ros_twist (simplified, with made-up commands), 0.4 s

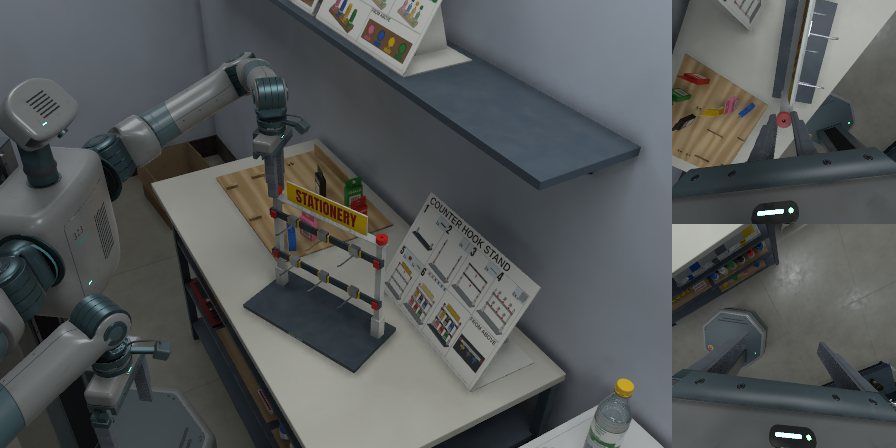R 354 -408 1014, 0 0 -100, 0 -100 0, 128. L 485 261 1084, 0 0 -100, -22 -98 0, 26. Base. Camera 800 -1083 1999, -10 80 -60, 99 12 0

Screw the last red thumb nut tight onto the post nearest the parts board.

right_twist: {linear: {x: 0.000, y: 0.000, z: 0.000}, angular: {x: 0.00, y: 0.00, z: 0.00}}
right_gripper: {position: 0.128}
left_twist: {linear: {x: 0.002, y: 0.000, z: 0.002}, angular: {x: 0.00, y: 0.00, z: -1.36}}
left_gripper: {position: 0.014}
cmd_vel: {linear: {x: 0.000, y: 0.000}, angular: {z: 0.000}}
